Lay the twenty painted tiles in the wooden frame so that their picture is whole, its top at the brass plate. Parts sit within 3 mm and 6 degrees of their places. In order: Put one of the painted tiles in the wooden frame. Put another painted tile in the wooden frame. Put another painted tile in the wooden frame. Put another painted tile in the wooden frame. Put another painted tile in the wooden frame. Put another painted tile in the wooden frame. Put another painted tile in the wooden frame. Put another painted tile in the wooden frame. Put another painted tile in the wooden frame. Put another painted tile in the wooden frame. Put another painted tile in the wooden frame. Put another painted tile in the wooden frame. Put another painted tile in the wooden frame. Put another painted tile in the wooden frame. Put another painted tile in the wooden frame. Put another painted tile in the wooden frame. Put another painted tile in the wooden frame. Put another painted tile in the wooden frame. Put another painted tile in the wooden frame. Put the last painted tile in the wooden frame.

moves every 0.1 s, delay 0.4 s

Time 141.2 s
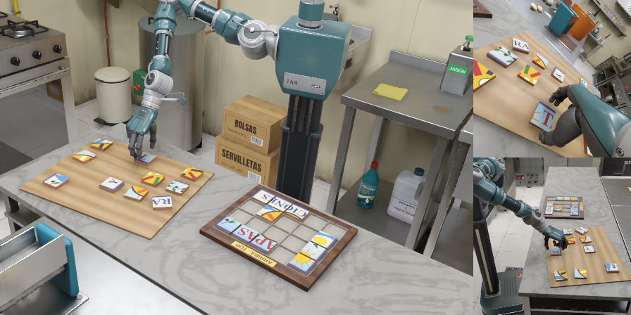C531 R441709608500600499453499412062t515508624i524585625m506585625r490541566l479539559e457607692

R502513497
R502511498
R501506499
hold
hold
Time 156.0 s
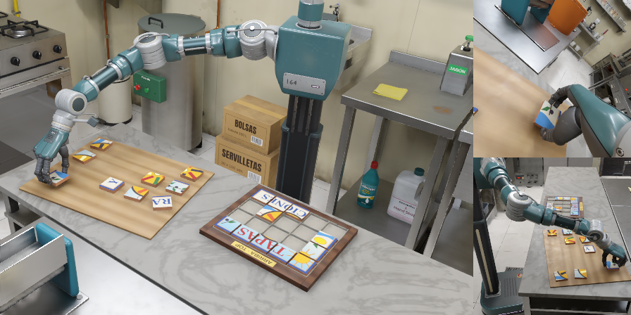C531 R382710568500600500451499413049t515515625i524579625m507579625r490540558l479540553e443640651

R564493492500502500500r500501499l500501499
R564494492
R564495492499501499500
R564497492500501499500
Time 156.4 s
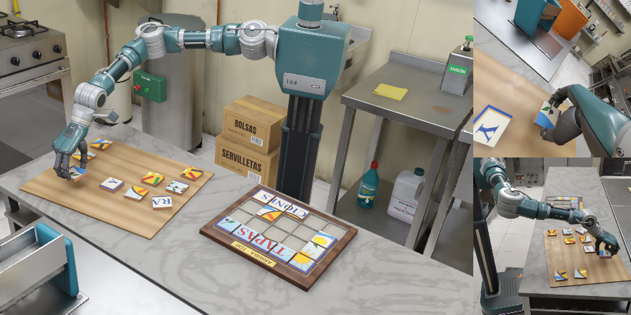C531 R399705566499600500450499414049t515515625i524579626m507579625r490542557l478541552e443634660

R564498493500502499500e499505490
R564498492e498506487
R564498492500501500500
R564499492500501500500
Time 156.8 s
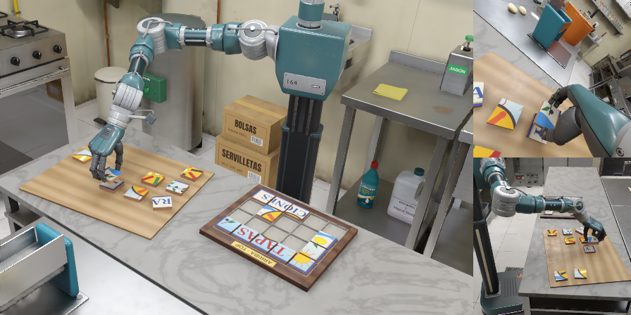C531 R426702562499600499448499415049t515515625i524579626m507579625r490542556l478542551e444632663

R564500492
R564501492500501499500
R564501493500502500500e506525459
R564502493e510526454
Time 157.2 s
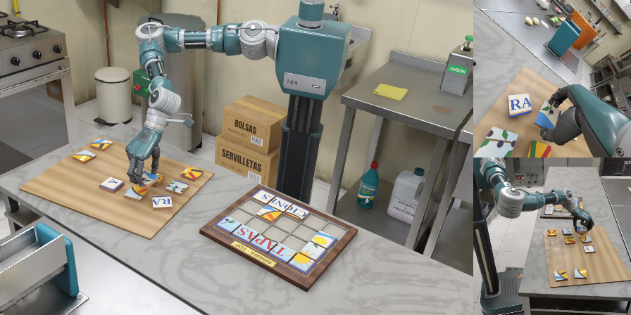C531 R453702558499600499446499416049t515515625i524579626m507579625r490542556l478542551e443636657

R564503492500501500500e516528450
R564504492e522530448
R563505493501502500500e528530447
R561506493e533529450
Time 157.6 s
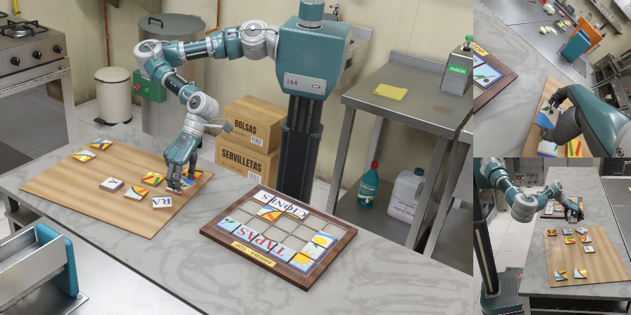C531 R480703554499600499444499417049t515515625i524579626m507579625r490542556l478542551e444646642

R554508494500501500500e533524459
R543509496e528519470
R528510498
R516509499
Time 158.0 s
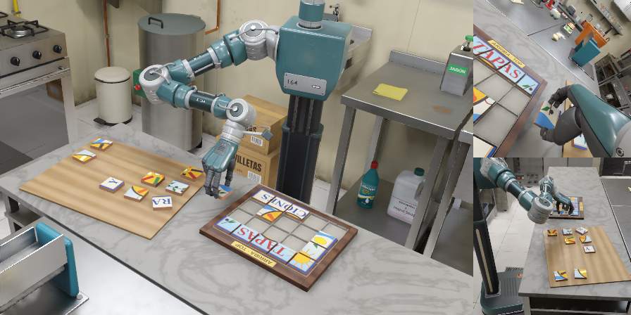C531 R507704550499600499443499418049t515515625i524579626m507579625r490542556l478542551e454659619

R508505500
hold
hold
hold
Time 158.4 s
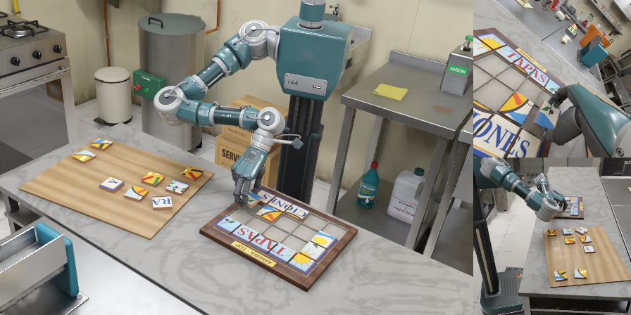C531 R524708548499600499442499419049t515515625i524579626m507579625r490542556l478542551e466668605

hold
hold
R500500500500501500500
hold
R501500500500500500500t502515498m499494499r500501500
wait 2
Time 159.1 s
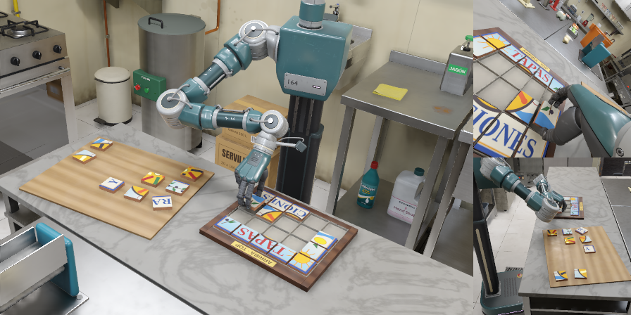C531 R527710548499600499442499419049t515515625i524579626m507579625r490542556l478542551e467669604

R502502502500501500500
R503505504
R503505503
R502504502
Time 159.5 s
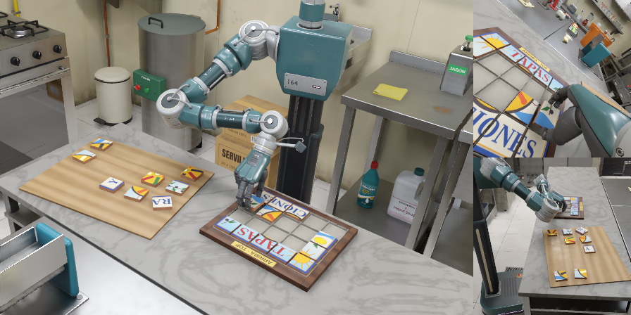C531 R527710548500600500442499419049t515515625i524579626m506579625r490543556l478542551e467669604

hold
hold
R501500500
hold
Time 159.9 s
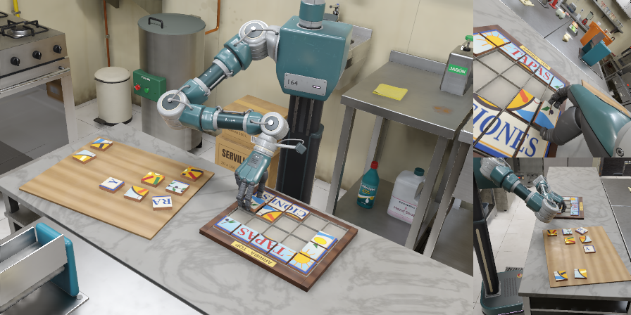C531 R527712548500600500441500419049t516515625i524579626m506579625r490543556l478542551e468670604

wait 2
R501500501500501500500t500508499i500496499m500497499
Rt499500500i500499500m500499500
Rt500499500i500501500m500501500
Rt500498500i500502500m500502500
Rt500498500i500502500m500502500
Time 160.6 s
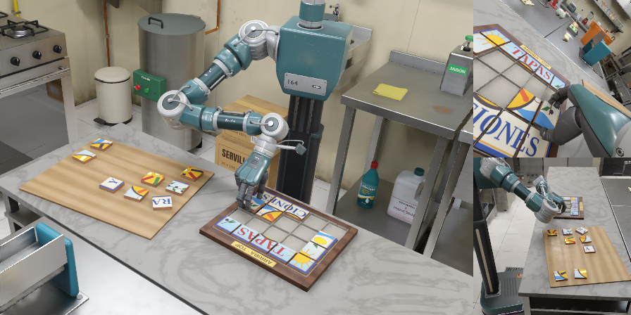C531 R527712548500600500441500419049t516515625i524579626m506579625r490543556l478542551e468670605

Rt500497500i500503500m500503500
Rt500494500i500504500m500504500r500498503l501498502
Rt500494500r500497504l500499502
Rt499495500r500498506l500499504
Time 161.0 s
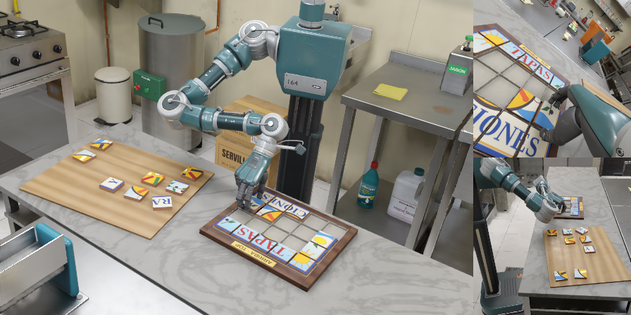C531 R527712549500600500440500420053t516513625i524581626m506581625r490543556l478542551e468671605

Rt499499500l500499503
R501499500t500501500l501498504
R501494500r500500502l501499503
R500487501500500501500t500502500r500500502l501499504
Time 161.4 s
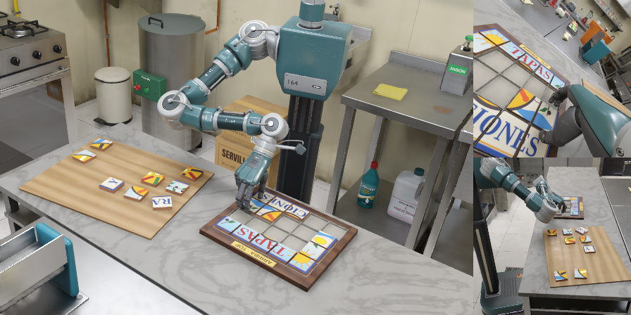C531 R527712549500600500440500420062t516508625i524585626m506585625r490541558l478541552e468671605

R494484502500499501500r500500502l500500502
R484484504r500500502l500500502
R470486506500498500500e473480523
R458488508500497500500r500500501e466474535
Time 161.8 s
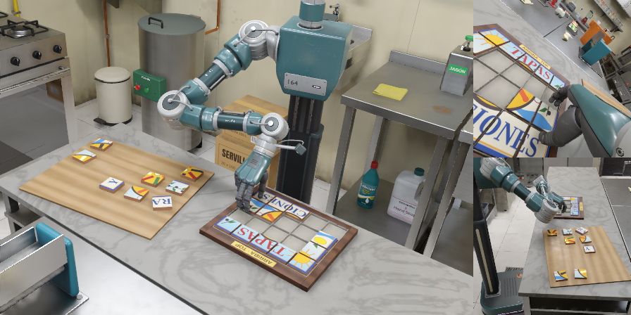C531 R527712548500600500440500420063t515507625i524585626m506585625r490540563l479539557e468670604

R448491510500497500500e463471547
R442492511500497500500e466469555
R440494511500497500500e471467559
R439496511500497500500e478465559
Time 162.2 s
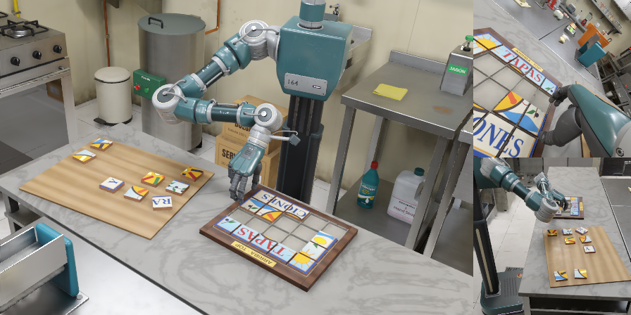C531 R520705550499600500442500419062t515508625i524585626m506585625r490540565l479539560e462665609

R439498511500497500500
R439498511500497500500
R439500511500497500500
R439501511500497501500
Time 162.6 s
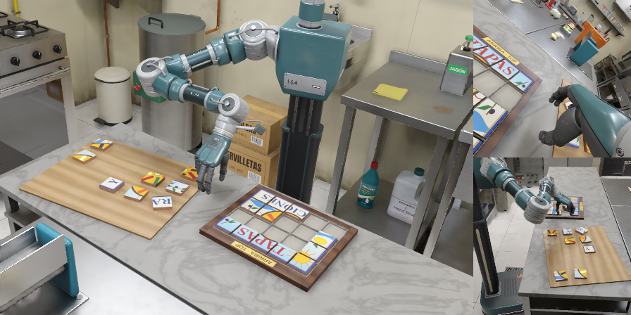C531 R495702554500600500445500416062t515508625i524585626m506585625r490540566l479539560e448652631

R440502511500497501500
R440503511500497500500
R439505511499497500500
R441507511499497500500
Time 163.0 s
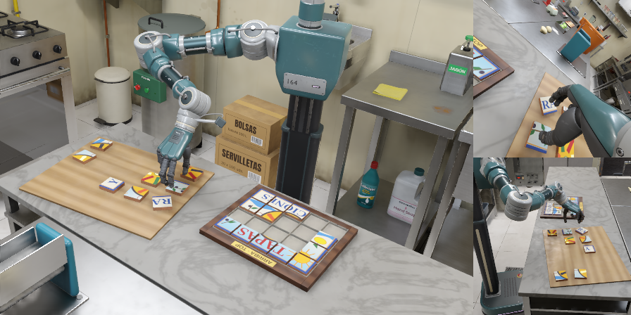C531 R472701559500600500449500414062t515508625i524585626m506585625r490540566l479539560e443639653

R450509509
R461510507500498501500
R476511505
R487510503
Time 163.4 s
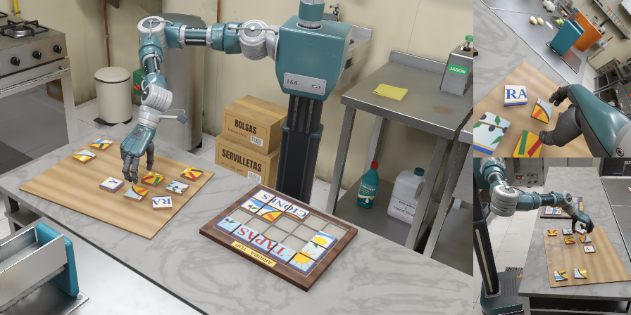C531 R445702563500600500453500412062t515508625i524585626m506585625r490540566l479539560e444631665

R496506502
R500502501
hold
hold
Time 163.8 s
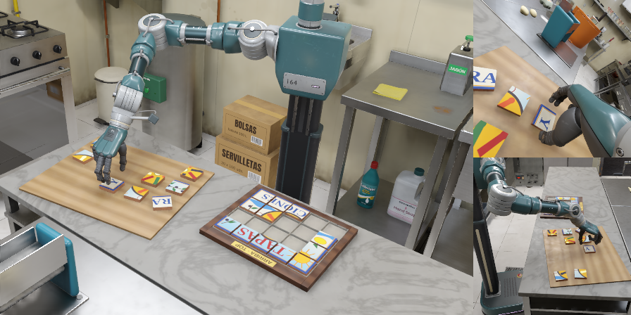C531 R424707567499600500456500410062t515508625i524585626m506585625r490540566l479539560e444630666

hold
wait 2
R503499501
hold
hold
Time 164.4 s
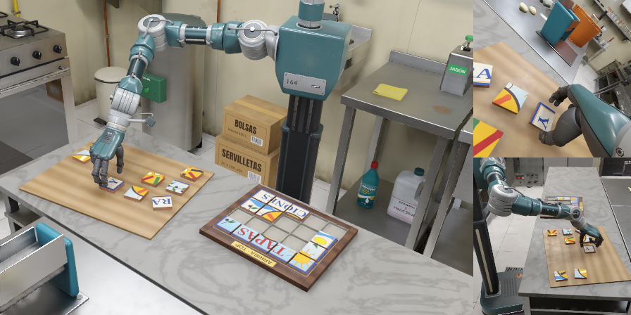C531 R422709568499600500456500410062t515508625i524585626m506585625r490540566l479539560e444631666

R501499500
hold
R501503499
R501510499500499499500
R501513499
R501511499
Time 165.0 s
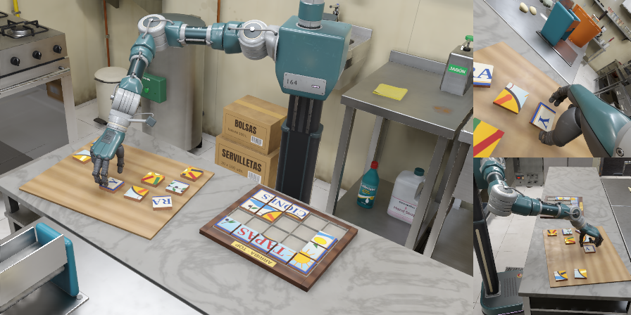C531 R422709568499600500456500410062t515508625i524585626m506585625r490540566l479539560e444631666

R502506500
R502502501
hold
hold
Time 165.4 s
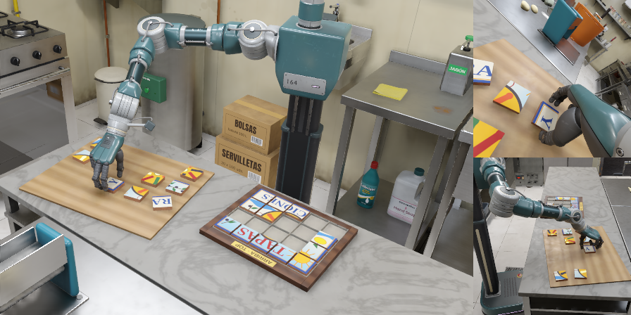C531 R422713567500600500457500410062t515508625i524585626m506585625r490540566l479539560e444632665

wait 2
R502500500t500505500i500495500m500494500
R502501500500501501500t500510500i500489500m500489500
Rt500503500i500499500m500499500l500500499
Rt500507499i500498499m500498499r500500498l500500498
Rt501513498i499496499m500496498r500500497l501500497
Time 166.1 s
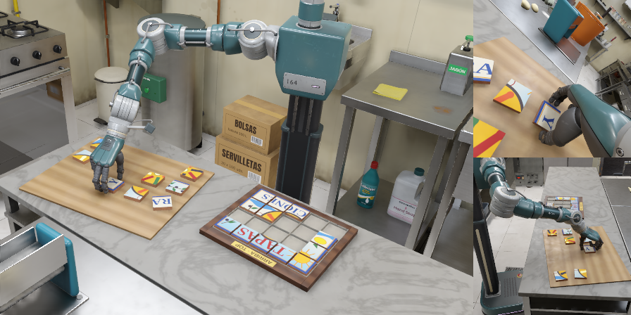C531 R422714567500600500457500410061t515508625i524585626m506585625r490540566l479539560e444633664

Rt501513498i499493499m500493498r500500497
R501499501t500514499i499491500m500491499r500500497l501501497
R501498501t500514498r500500497
R501497501r500500497l500500498
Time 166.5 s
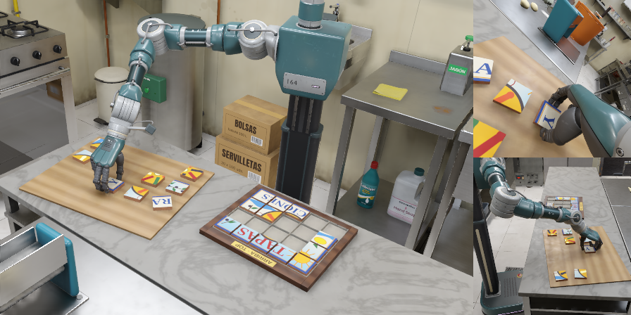C531 R422715567500600500456500410051t515514624i524580625m506580625r490540565l478539559e444633664

R502492501i500493499r500500497l500500498
R503486500500499500500
R511483498500497500500r500501497l500501498
R520483496500494500500
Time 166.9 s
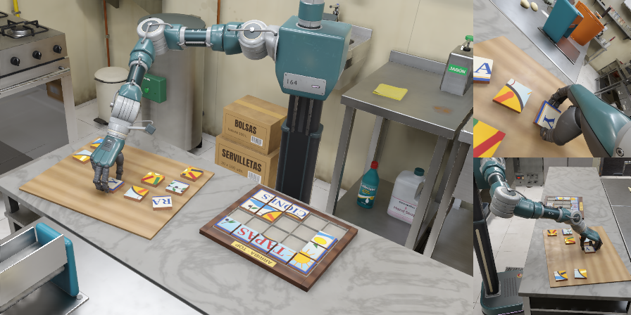C531 R422715567499600500456500410049t515514624i523579626m506579625r490540561l479540555e444633664

R533485493500491500500
R544486490499489500500t501515498r499501499l500501499
R555489487500487500500
R561491485500485500500
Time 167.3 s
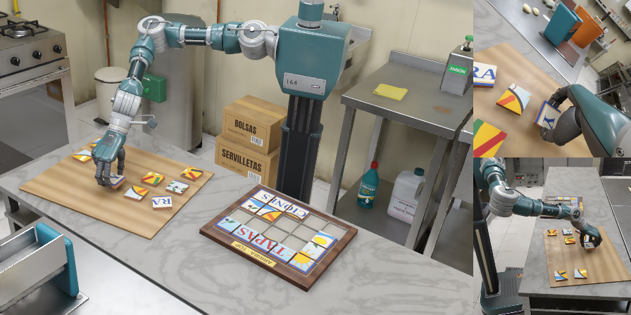C531 R424710567500600500458500409049t515514624i524579625m506579625r490540558l479540553e444632665

R564493484500485500500r500502499e498509482
R564495485500485500500e498510478
R565495485500484500500e498512476
R565496486500484500500
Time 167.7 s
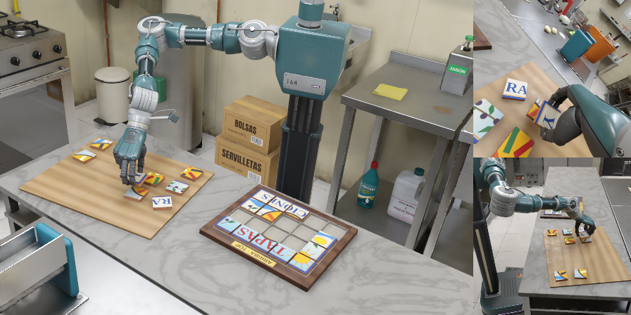C531 R444704561499600500475500403049t515514624i524579625m506579625r490542557l478541552e444632664

R564497485500485500500
R564498485500485499500
R564498485500485499500
R564498485500484500500e509518456
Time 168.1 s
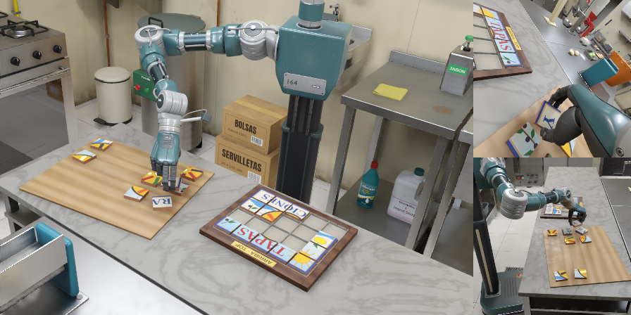C531 R471702554499600500499500400049t515514624i524579625m506579625r490543556l478542551e443637655

R564499485500484500500e512517454
R564500485500485500500e516517452
R564500485499485500500e521516451
R564501485499485500500
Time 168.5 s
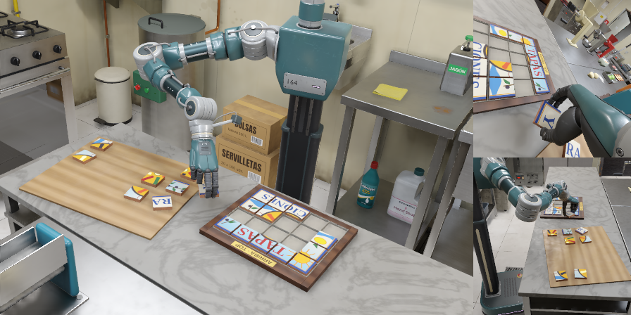C531 R499702547500600500521500402049t515514624i524579625m506579625r490543556l478542551e444646640

R564501485500485500500
R564502486500484500500
R564503486500484500500
R564504486500485500500e540505456
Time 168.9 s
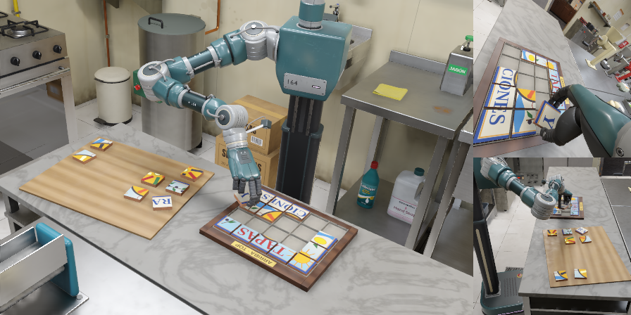C531 R526702540500600499543500410049t515514624i524579625m506579625r490543556l478542551e451653618

R564505485499485500500
R562506486499485500500
R553507488500487499500
R542508491500490499500
